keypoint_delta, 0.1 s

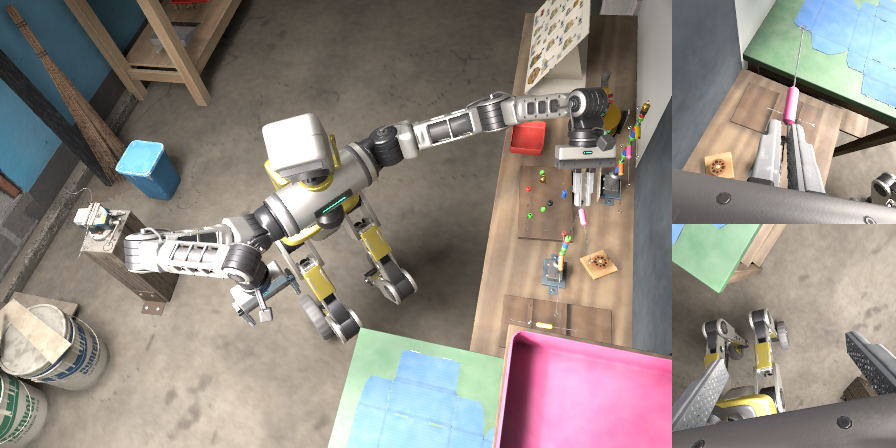R -339 1034 452, 0 100 0, -83 0 -56, 110. L 356 1017 635, -6 71 -70, -100 0 9, 8. Base. Camera 1388, -16 84 52, 98 19 0

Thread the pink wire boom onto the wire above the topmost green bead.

R500500500 L500501499505499498496499499 B500500500
